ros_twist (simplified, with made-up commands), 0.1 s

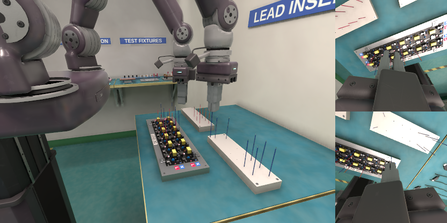R 450 -123 177, 1 0 -100, 54 -84 1, 0. L 407 34 156, -1 0 -100, -53 -85 1, 12. Base. Camera 228 -516 326, 20 92 -35, 97 -22 -2

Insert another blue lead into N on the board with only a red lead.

right_twist: {linear: {x: -0.185, y: 0.155, z: 0.025}, angular: {x: 0.00, y: 0.00, z: 0.00}}
right_gripper: {position: 0.000}
left_twist: {linear: {x: 0.151, y: 0.151, z: -0.063}, angular: {x: 0.00, y: 0.00, z: 0.00}}
left_gripper: {position: 0.012}
cmd_vel: {linear: {x: 0.000, y: 0.000}, angular: {z: 0.00}}
